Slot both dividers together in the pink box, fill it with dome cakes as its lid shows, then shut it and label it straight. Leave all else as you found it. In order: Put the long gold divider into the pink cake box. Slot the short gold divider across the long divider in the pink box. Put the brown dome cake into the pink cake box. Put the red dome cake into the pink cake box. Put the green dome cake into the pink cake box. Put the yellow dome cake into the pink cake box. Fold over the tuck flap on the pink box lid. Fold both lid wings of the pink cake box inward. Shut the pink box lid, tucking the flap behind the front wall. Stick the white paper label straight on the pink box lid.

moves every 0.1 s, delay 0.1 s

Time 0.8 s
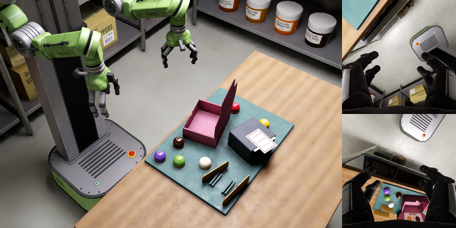C547 R445735483511599500520498598093t518443647i518552647m482552647r482448647e379699526 L509745553505600503400505494092t518556647i518448647m482448647r482552647e448705597

R501496477497487497500t500508500i500489500m500489500r500511500e508499492 L494490486503550498500t500492500i500511500m500511500r500489500e500497499
R499499491t500508500i500488500m500488500r500512500e503503497 L493490487503550498500t500491500i500512500m500512500r500488500e500497499
R499499499t500509500i500488500m500488500r500512500e501501499 L494490488503551499500t500491500i500512500m500512500r500488500e501499498
R499499501500500500500t500509500i500489500m500489500r500512500e500501500 L494489488503551499500t500491500i500511500m500511500r500489500e501497498
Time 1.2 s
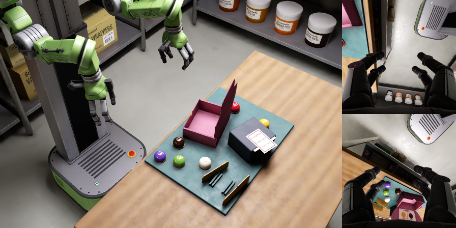C547 R446734474514599499504500600070t518453647i518538647m482538647r482461647e383698523 L507741547510599503421506561069t518547647i518461647m482461647r482538647e448703597

Rt500509500i500495500m500495500r500505500e500499500 L494490487503550499500t500492500i500505500m500505500r500495500e501498498
Rt500510500i500496500m500496500r500505500 L494490486503550498500t500490500i500504500m500504500r500496500e501499498
Rt500504500r500502500 L494490487503549498500t500499499i500503499m500503499r500497499
Rt500510498i500482496m500482496r500518496 L494491488503547499500t500490498i500518496m500518496r500482496
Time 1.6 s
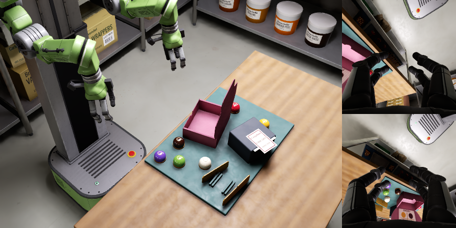C547 R446734474514599500504500600050t518464647i518531647m482531647r482469647e383698523 L505737542513599499481503598050t518535647i518469647m482469647r482531647e449703596

Rt500503500i500499500m500499500r500501500 L496492490502540499500t500497500i500501500m500501500r500499500
Rt500505500i500502500m500502500 L496494492501530499500t500496501
L497496496501519499500t500498501
hold
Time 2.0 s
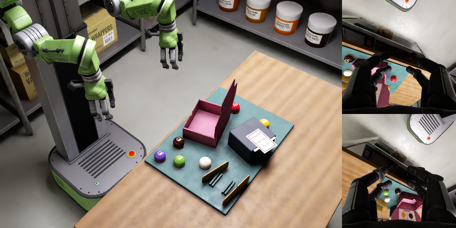C547 R446734474514599500504500600041t518470646i518527646m482527646r482473647e383698523 L503734537513599495533500595042t518531647i518473646m482473646r482527646e450704594

L499499501
hold
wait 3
R499499502 L499499502
hold
